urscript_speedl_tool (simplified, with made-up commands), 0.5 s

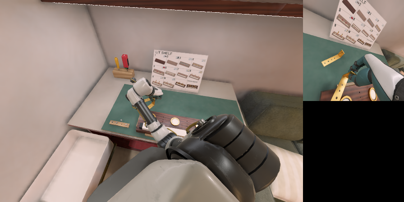R 17 582 460, -1 100 -5, 68 5 73, 0, tips 17 39 124, 25 52 125, 8 52 125, -10 43 56, -22 42 51. Base. Head -38 52. Camera 711, 0 79 61, 100 0 0

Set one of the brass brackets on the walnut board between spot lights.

speedl(in_tool([-0.159, 0.006, 0.015, 0.05, -0.02, -0.87]), a=5)
rq_move(255)
set_thumb([0.000, 0.000, 0.000])
set_index([0.000, 0.000, 0.000])
set_middle([0.000, 0.000, 0.000])
set_ring([0.000, 0.000, 0.000])
set_little([0.000, 0.000, 0.000])
set_base([0.000, 0.000, 0.000])
set_head([0.00, 0.00])
